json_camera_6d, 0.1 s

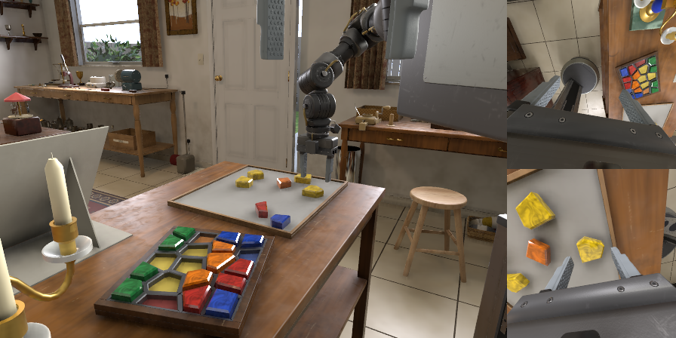R 188 19 1076, 1 96 29, 82 17 -55, 70. L 55 -95 269, 0 96 29, -64 -22 73, 110. Base. Camera 406, 0 -96 -29
{"right": {"position": [0.188, 0.019, 1.076], "rotation": [0.576, -0.244, 0.780, 0.817, 0.166, -0.552], "gripper": 0.070}, "left": {"position": [0.055, -0.095, 0.269], "rotation": [-0.768, 0.189, -0.613, -0.641, -0.224, 0.734], "gripper": 0.110}, "base": [0.000, 0.000, 0.000]}

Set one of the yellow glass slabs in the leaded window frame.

{"right": {"position": [0.190, 0.019, 1.077], "rotation": [0.590, -0.241, 0.770, 0.807, 0.170, -0.565], "gripper": 0.070}, "left": {"position": [0.054, -0.095, 0.269], "rotation": [-0.768, 0.189, -0.612, -0.641, -0.224, 0.734], "gripper": 0.110}, "base": [0.000, 0.000, 0.000]}
